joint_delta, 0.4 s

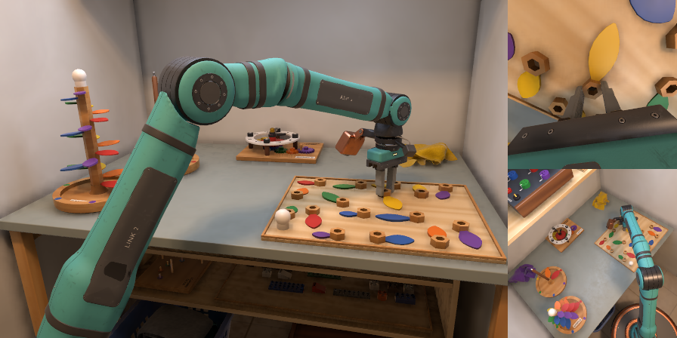R joints 46 28 77 0 74 -92, 665 -621 29, 0 0 -100, -72 69 0, 32. Base. Camera -456 -512 456, 93 22 -31, 21 -98 -4

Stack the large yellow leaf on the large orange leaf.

R461458495498545618498 B500500500
